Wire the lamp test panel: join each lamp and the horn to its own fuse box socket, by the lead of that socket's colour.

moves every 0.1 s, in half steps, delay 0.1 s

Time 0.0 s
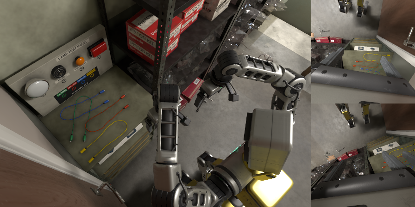C563 R562671342500600500420500440110e628643346 L516681319500600500420500440110e518650251

hold
R500494500 L500494500
R500480500e500482500 L500480500e500482500
R500466500e500464500 L500466500e500464500
R500460500e502456502 L500460500e500456500
R500464500e502460502 L500466500e498462498
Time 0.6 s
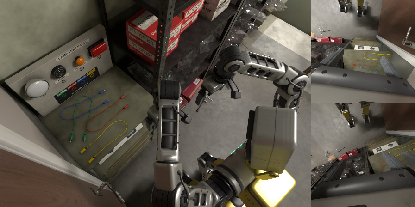C563 R562665342500600500420500440110e628639345 L516675319500600500420500440110e518646251

R500478500e502474502 L500478500e498476498
hold
hold
hold
hold
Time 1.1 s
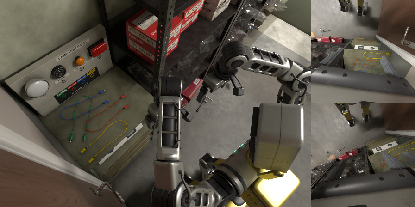C563 R562661342500600500420500440110e628633346 L516671319500600500420500440110e518641251

B500500499
B500500490
B500500473
L502500502 B500500456
L502500504 B500500444
R502500502 B500500439
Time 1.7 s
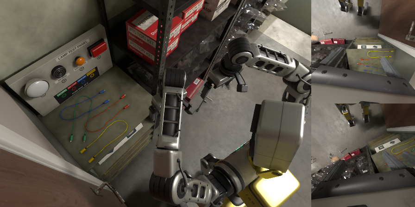C563 R568661347500600500415500448110e633633345 L520671328500600500414500448110e516641258

B500500442
B500500452
B500500468
B500500487
R498500498 L498500498
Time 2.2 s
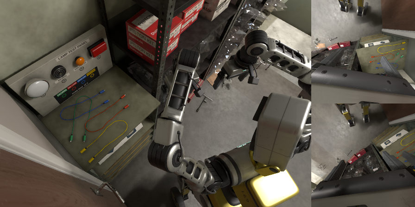C563 R581661355500600500407500464110e646633340 L531671345500600500407500464110e514641278

hold
hold
hold
R510504501 L494508513504500501500e489510507
R523508503e530502516 L481518528510500503500e478522515
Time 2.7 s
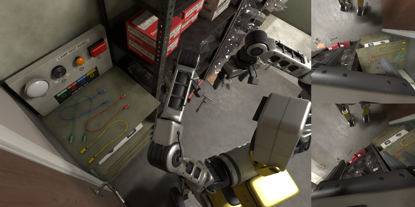C563 R581662354500600500407500463110e646633340 L530672344500600500407500464110e514641278

R541514507e550506532 L468534552517500506500e466534520
R556518511500500502500e567508534 L458544570525500507496e466536518
R568522512e580506525 L448550583531500508500e471532512
R574524509e583508516 L442552588536502512500e475530507
R576524509500500500500e582510510 L439552590538504515500e474530505
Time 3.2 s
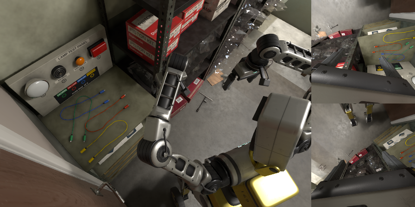C563 R595666357499600500407499463110e661635347 L519682362494598521407502464106e507648282

R576524509500500502500e582514508 L435548591540504517494
R576522509e579518506 L432542587543506519500e466546506
R574522509e573522503 L434536583543508523496e464550502
R563520508500500500500 L431528579546508527500e471542497
R551516506 L434518573546510531495e475538493
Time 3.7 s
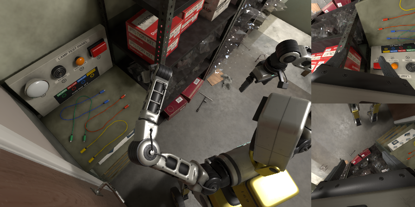C563 R615673359498600501407498463110e683639349 L502694385480580556405497469096e499659284

R537510504 L439508562545514537500e473548491
R525506503500500500500 L444500551543516541496e472552489
L455490542542518545500e478542487
R504502500 L470482532540520547495
L486478520536522550500
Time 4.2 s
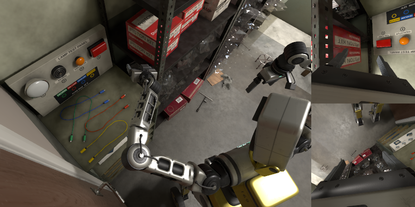C563 R622675360497600501407497463110e692643349 L487694399468542585406473478082e492671282

L497476512533522552496
L511474507529524555500
L524476501527526557495
L537480493523526558500
L547486490519526558496
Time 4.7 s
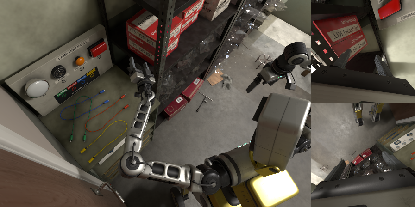C563 R622675360497600501407498463110e692643349 L490689402478502598425435485073e488683278

L557494487517528558500
L565504484513528557495
L568514482509528557500
L570522481507528558496e496526484
L568534480503526556500e497526488
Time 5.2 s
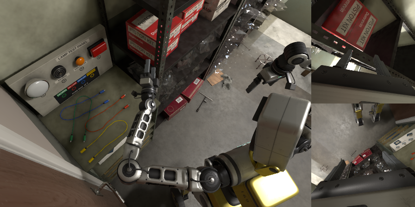C563 R622675360497600501407498463110e692643349 L506690397508486599466407490060e486694273

Re500500500 L566540478499526555495e499530488
Re498502500 L554542479498522549500e499534490
Re500502500 L540540485497516541500e501540494
Re500500500 L533538488494512535496e503548496
L532550484493514541500
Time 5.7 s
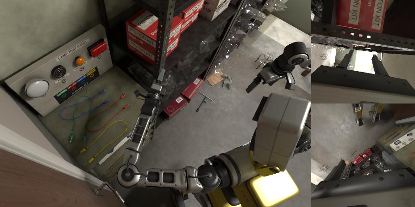C563 R622675360497600501407498463110e692643349 L521700393531497595508400495051e485702270

L534566478490516550495
L525576477487514556500
L513582476483510559496
L497584478481506559500
L479582478479500559496
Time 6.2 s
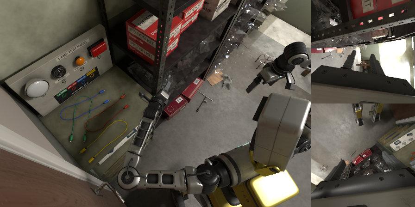C563 R622675360497600501407498463110e692643349 L527720387536527589554416503042e486707268

L461576479479494559500
L445566479481488559500
L431552478481480559500
L419540478483474557496
L410522475486468552500
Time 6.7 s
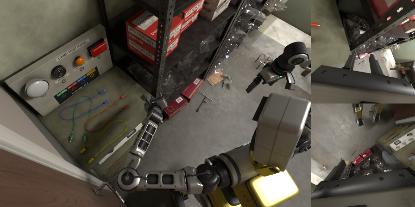C563 R622675360497600501407498463110e692643349 L513738381503555583588458524034e486706267

L406506469490464550500
L414490468495464543500
L426484471498466534500e500496502
L445484477501474526500e500494502
L464486482500482516500
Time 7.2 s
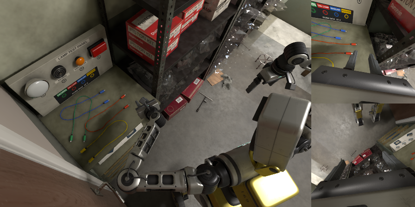C563 R622675360497600501407498463110e692643349 L491737373457553573584495553034e486706266

L481492490501490508500
L494496497500496504500
hold
hold
hold
B503500502
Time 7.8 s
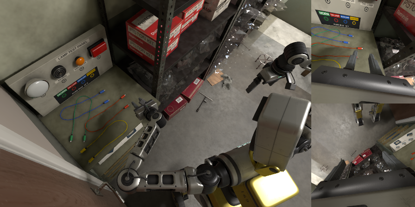C563 R622675360497600501407498463110e692643349 L487736371449550570581500559034e486706266

B513500505
R498500502 B525500510
R497502506500500500500 B537501515
B548501520
B556501523
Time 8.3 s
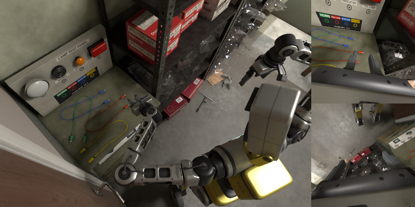C563 R617675369497600501408498461110e686643360 L481736376447550569579500561034e482706271

B561501526
R498500502 B563502527
L498500498 B563502527
B561501525
B556501523
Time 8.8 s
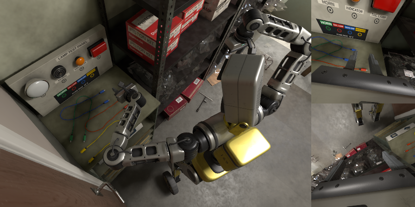C563 R591675401497600501413498451110e664643396 L456736394440550563572500569034e470706288

B548501520
B538501516
L502498500 B527500512
L504498500 B515500507
hold
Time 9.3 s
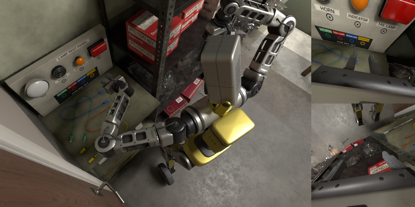C563 R575675420497600500416498446110e646643421 L440736404436550559568500573034e460706300

hold
hold
hold
R500500502
hold
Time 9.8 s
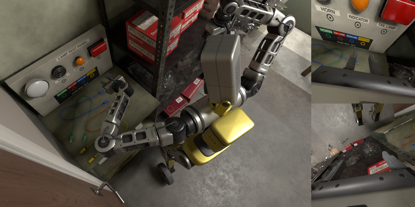C563 R575675420497600500416498446110e645643422 L440736404436550559568500573034e460706301

hold
hold
L498504500495504495500
L496510500486512486500
L494514499475520477500
L496518497464528470500
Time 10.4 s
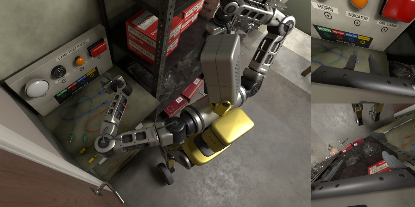C563 R575675420497600501416498446110e645643422 L440737404441556559571500571034e460705300

L496522497458538469500
L496522497454544469500
L493524493450548474500
L491524493451554478500
L485526494458560485500
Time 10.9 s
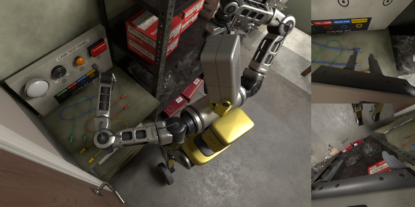C563 R575675420497600501416498446110e645643422 L438742403479587544591501542034e458702307

L477530495471564493500
L471532497494566499500
L472532501516566498500
L474530505534562494500
L481526508543558489500
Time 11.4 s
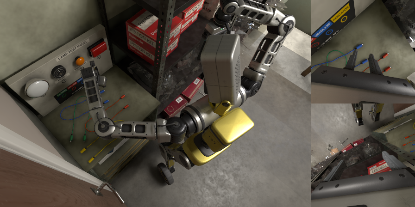C563 R575675420497600501416498446110e645643422 L432750402507594532599499484034e458705318

L485526508546552482500
L489526507546546478500
L493528505540536479500
L494532503530526482500
L496532502519516488500
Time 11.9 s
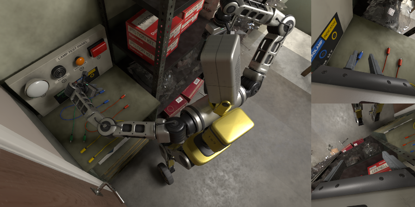C563 R575675420497600501416498446110e645643422 L428758404541572557582499442034e459714324

L498532500
L496522499
L498510498
hold
L500500500500500500500
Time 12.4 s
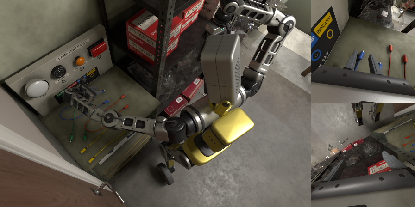C563 R575675420497600501416498446110e645643422 L428764404549564559577500437034e462717334

hold
L500500500500500500496
L500508504500498500500
L503520508500496500500
L507532511500494500500
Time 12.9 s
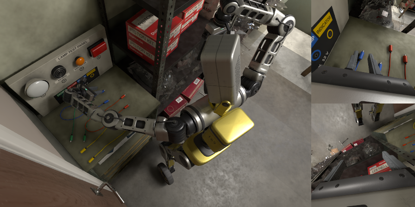C563 R575675420497600501416498446110e645643422 L428765404548564559578500437030e462717334

L507536511500494500500
L507534509500494500500
L507528509
L505520505
L500510504
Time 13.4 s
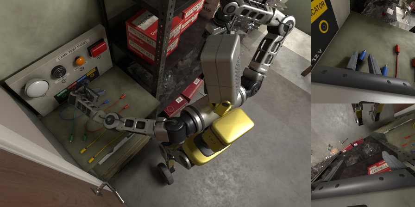C563 R575675420497600501416498446110e645643422 L430773407546564562580500441030e463722334

L500504502
L500502500
L500502498500500502470
hold
L500500500500500500500
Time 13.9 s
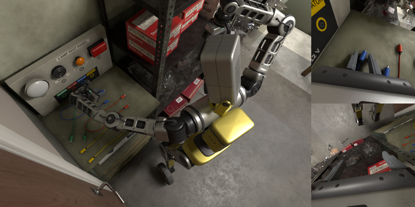C563 R575675420497600501416498446110e645643422 L430775407545564562580500441028e463722334

hold
hold
hold
L500484500
L502466500
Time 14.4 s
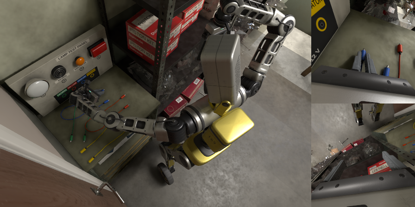C563 R575675420497600501416498446110e645643422 L430775407545564562580500441012e463722334

L503442496496496502500
L505426493491490505500
L503430490479476513500
L501446490470460518500
L497462490466450516500
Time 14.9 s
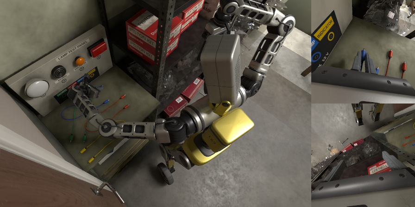C563 R575675420497600500416498446110e645643422 L430760406536572560586500448012e459715320

L493472491463444513500
L487482492466440506500e496462497
L481488494474436503500e498472502
L476494499490432501500
L472500503506430501500
